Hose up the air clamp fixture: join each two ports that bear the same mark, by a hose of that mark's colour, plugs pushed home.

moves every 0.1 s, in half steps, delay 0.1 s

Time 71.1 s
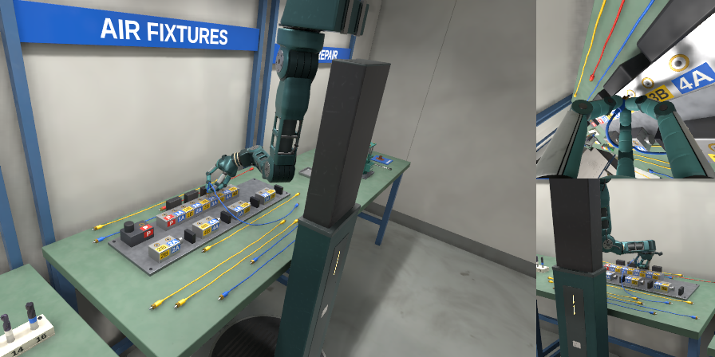C524 R459661561449582474581536454008t500486652i507504649m488507652e522607506

R498504502m503495498
R500508500m503495498
R500510500t500503499m504495497
Rt500503499i499499500m506494496
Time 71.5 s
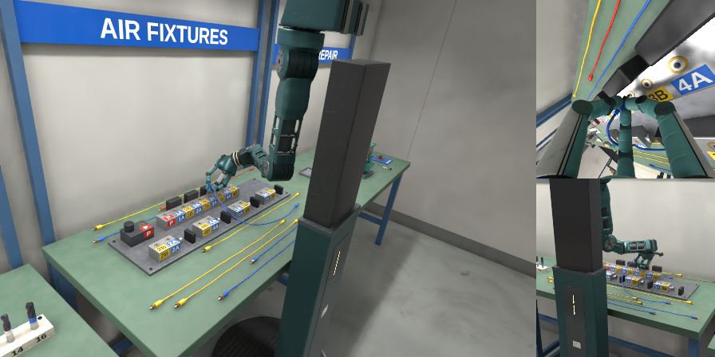C524 R459661562451582472582533453008t500486652i507504649m487507653e521607508

Rm504495497
Rm505494497
Rt500504498i498499499m506493496
Rt500505498i497498498m508492495
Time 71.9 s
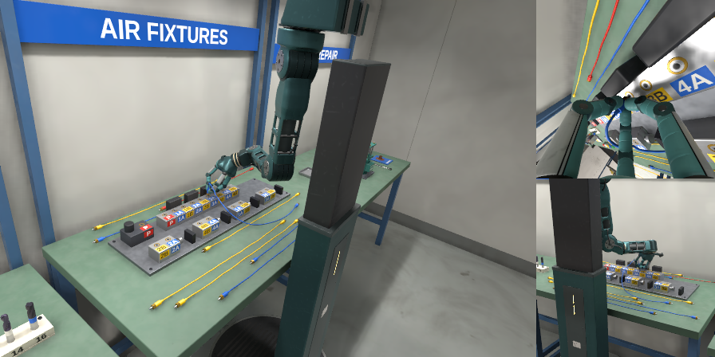C524 R459662562450582472582533453007t500487652i506504650m488507652e521607508

Rt500509496i492495495m513489492
R500502498t500511494i490494493m516488489
R500504498m515488490
R500506498i494497496m515488490
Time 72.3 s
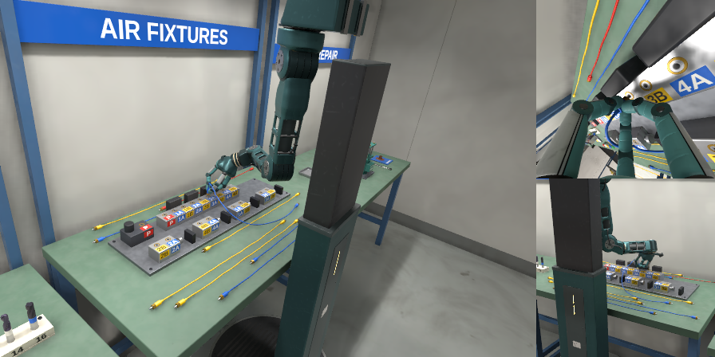C524 R459662562450582472582533453002t500487651i502501647m489507652e521607508

Rt500511495m515488490
Rt500511495i494497497m515488490
R498504500m515488490
Ri495497497m514489491
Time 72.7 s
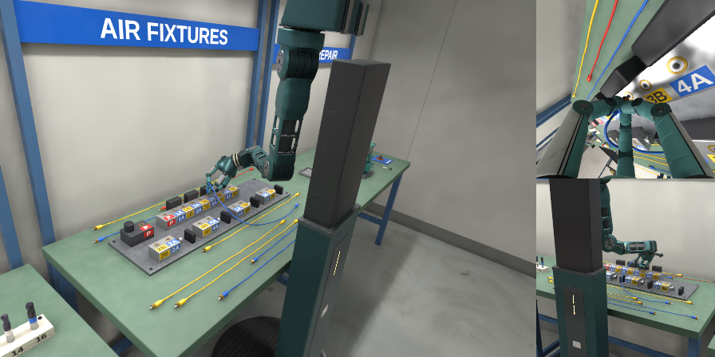C524 R459662562450582472582533453000t500488651i501501646m489506651e521607508

Rt500509496i496498498m512490492
Rt500508497i498499499m511490493
R500500500t500507497i499500500m509491494
R500496500t500506497i501500500m508492495
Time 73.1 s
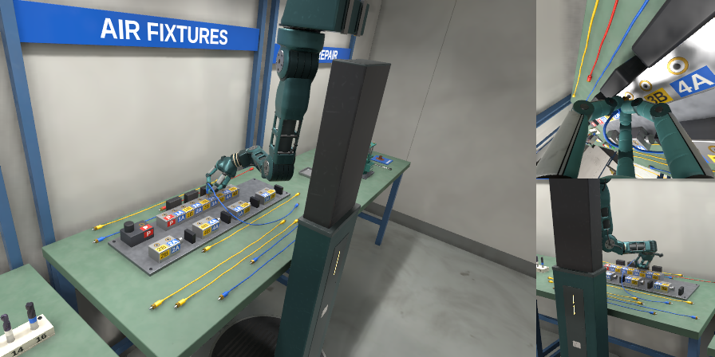C524 R459662562450582472582533453000t500488652i501501647m489506651e521607508

Rt500504498i502501501m506493496
Rt500501499i506503503m502496498
R500498500m502497499
Ri505503503m502497499
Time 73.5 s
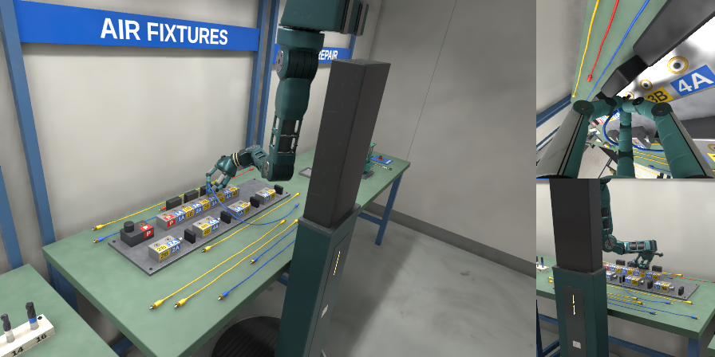C524 R459662562451582472582533453003t500487652i504502648m489506651e521607508

R500498500i502501501
R500496502t500498502i505503503m497502502
R500492502m497502502
hold
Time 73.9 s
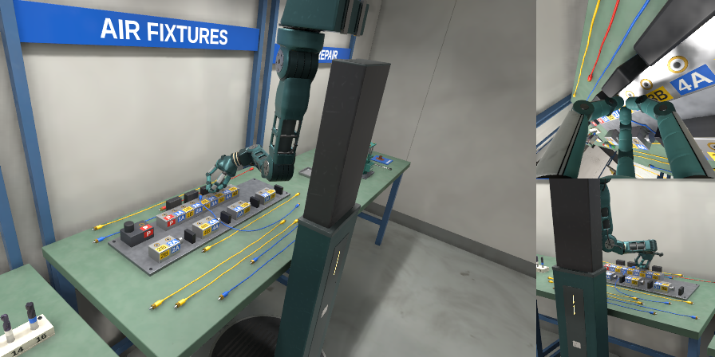C524 R459661562451582472582533453006t500487652i509505651m490506652e521607508

hold
hold
R500500500t500495500i505503500m495503500
Rt500492500i507504500m493504500
hold
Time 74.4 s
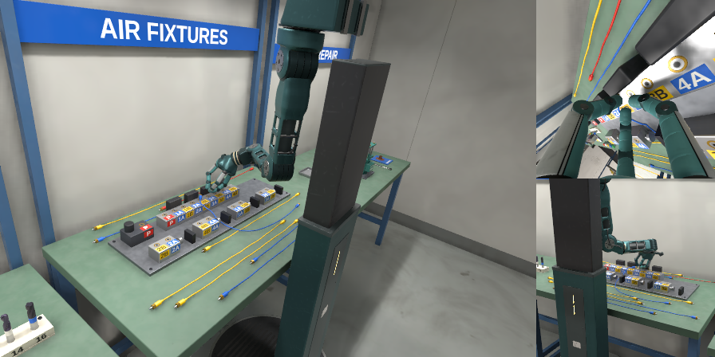C524 R459661562451582472582533453014t500485652i513508653m487508652e521607508

Rt500493500
Rt500493501
hold
R501486504t500494502
R503458506t500493502
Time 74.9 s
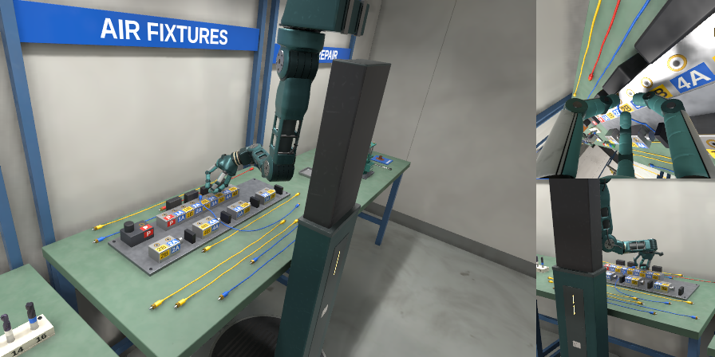C524 R459661562451582472582533453024t500481651i518511653m482510653e522607508

R505438505t500498501
R507432503t500502500
R508432503
R509430505t500503500
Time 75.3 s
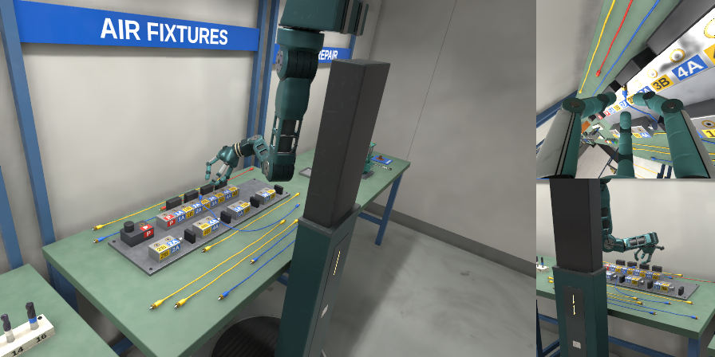C524 R460650563451582472582533453027t500476653i518511653m482510653e522607507

R505446505
R502474502
R500494500
hold
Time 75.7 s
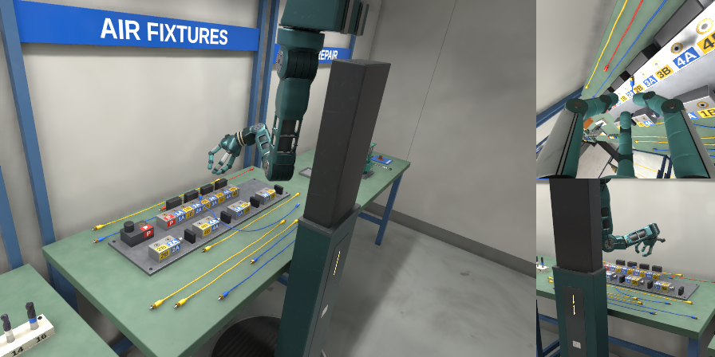C524 R461639563451582472582533453025t500479653i518511653m482510653e522607508

hold
hold
R497490496508492497500t500499500m499500500
R495482493518482495500
R490486487531470491500
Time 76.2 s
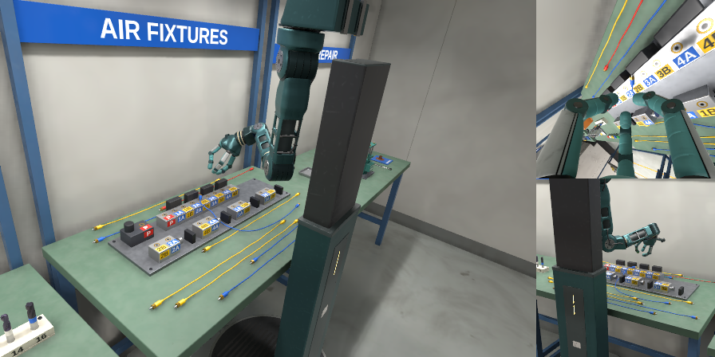C524 R461638563452583472583533455026t500479653i518511653m482511653e521607508

R487496482543458490500
R486504476551448487500
R486508474555442486500
R486510472557442488500
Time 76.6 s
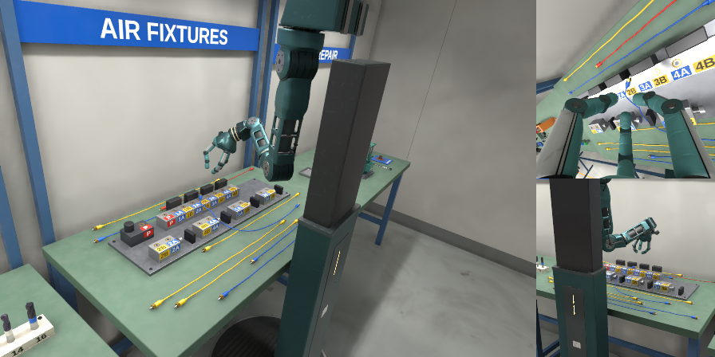C524 R459637560464592486593535490027t500478653i518511653m481511653e521607508

R486512474555442488500
R488514473555440488500
R488516475555440488500
R488518475555440488500
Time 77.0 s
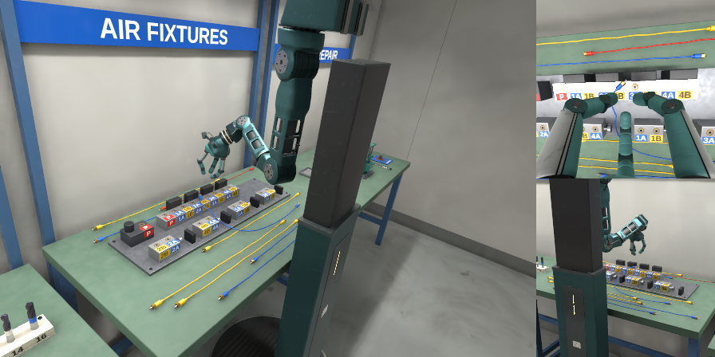C524 R457640555473596512589519542027t500478653i518511653m481511653e523607503

R489522477555440488500
R489528479551442488500
R489536483545446489500
R491548491533460491500
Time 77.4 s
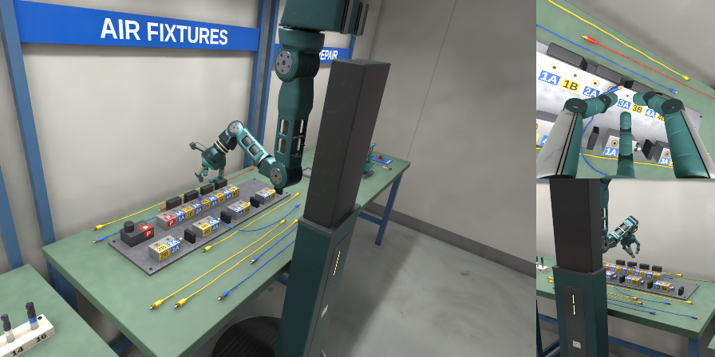C524 R454644551471588537563489577027t500478653i518511653m481511653e528607498

R492556499521474495500
R494550503512486496500
R497538505
R497520505500500500500
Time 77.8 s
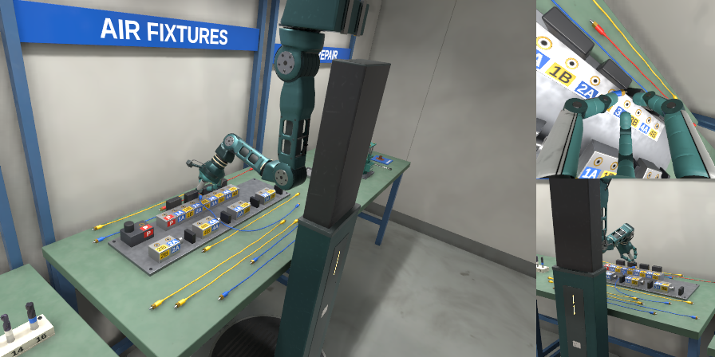C524 R453655550466582546544471585027t500478653i518511653m481511653e530607496

R498508502
R500502500
hold
hold
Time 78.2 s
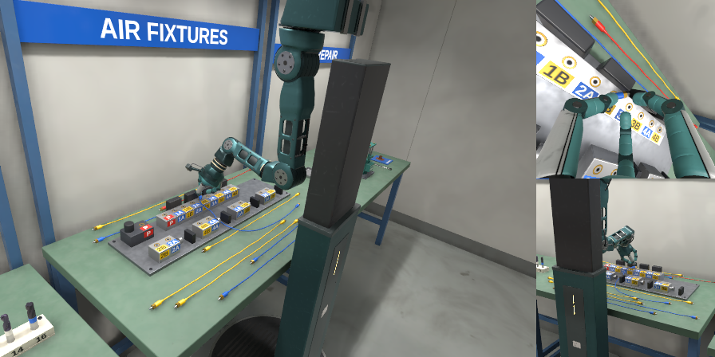C524 R452658551466582546544471585027t500478653i518511653m481511653e530607497

hold
R495514507
R492526511500502502500
R494526511
R501522504
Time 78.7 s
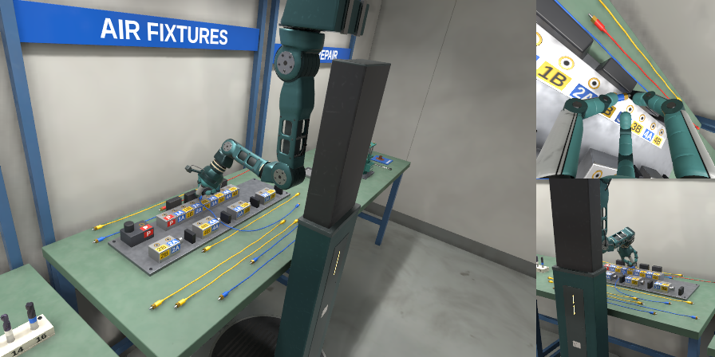C524 R451660552466582546545471585027t500478653i518511653m481511653e529607497

R506516501
R512512500
R512508500
R510506501
